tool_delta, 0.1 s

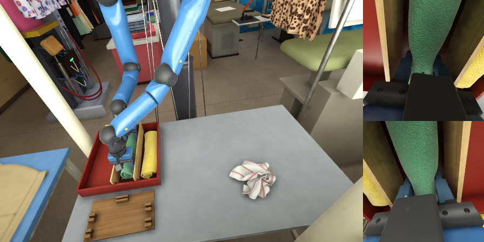R -347 676 644, 0 100 0, -100 0 -10, 45. L -328 675 465, 0 100 0, 99 0 10, 45. Base. Camera 708, -8 66 75, 99 12 0

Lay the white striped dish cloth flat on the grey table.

R499500483500500500505 L501500483500500500505 B500500500
